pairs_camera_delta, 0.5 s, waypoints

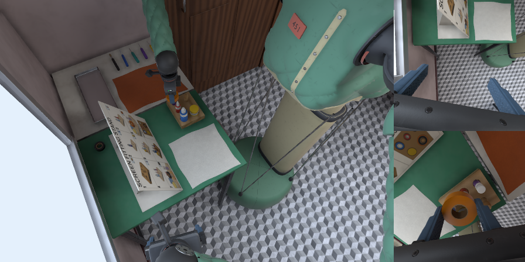R -113 -162 1125, 0 49 87, -8 -87 48, 55. L -56 274 647, -10 10 99, 97 -22 12, 110. Base. Camera 1880, 0 -48 -87

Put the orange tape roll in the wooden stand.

R: position x=+59 y=-41 z=+84 rotation rx=+0.1 ry=+0.1 rz=+0.0 grip=-10 | L: position x=+0 y=-1 z=+0 | base forward=+0 left=+0 turn_left=+0.0
